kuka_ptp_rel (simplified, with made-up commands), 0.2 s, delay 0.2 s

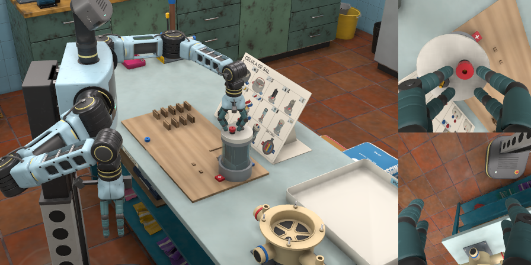R joints 109 147 -81 136 -87 115 79, 132 -491 318, 0 0 -100, 0 100 0, 112, tips 19 -66 131, 19 66 131, -19 66 131, -19 -66 131. L joints 87 22 -91 75 -92 87 -134, 538 82 224, 0 0 -100, -99 13 0, 31, tips 19 24 131, 19 -24 130, -19 -22 131, -19 22 131. Torso joints 826. Base. Camera 248 -1570 1248, 8 84 -53, 100 -10 0

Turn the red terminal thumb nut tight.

L: PTP_REL {A1 -0.19, A2 0.51, A3 0.27, A4 2.11, A5 -0.20, A6 0.18, A7 25.74}
L: GRIP(29.9)
